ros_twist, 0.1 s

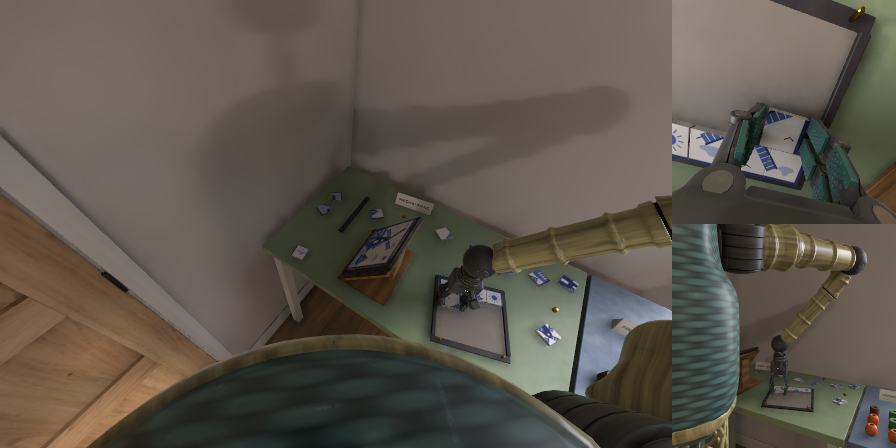R 461 -434 31, -1 0 -100, 40 92 0, 56. Camera 127 -11 883, 63 -8 -77, -12 -99 0

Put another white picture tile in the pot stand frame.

twist: {linear: {x: -0.005, y: -0.009, z: 0.011}, angular: {x: 0.34, y: -0.17, z: 0.00}}
gripper: {position: 0.065}
